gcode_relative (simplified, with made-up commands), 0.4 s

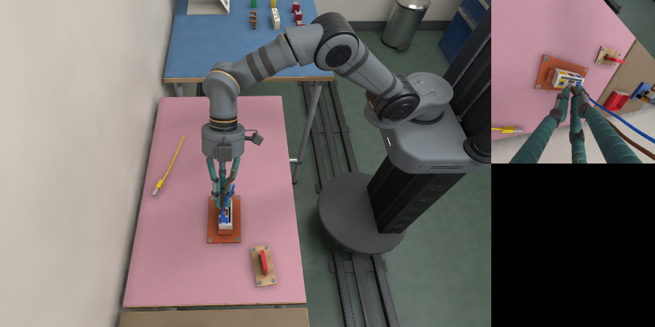R 644 298 86, 4 50 -87, -91 38 17, 14. Base. Camera 594 672 811, -1 -56 -83, -100 2 0

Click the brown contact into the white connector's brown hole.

G91 G1 X-0.1 Y-0.1 Z-11.2 A0.0 B0.0 C0.0 S0.4
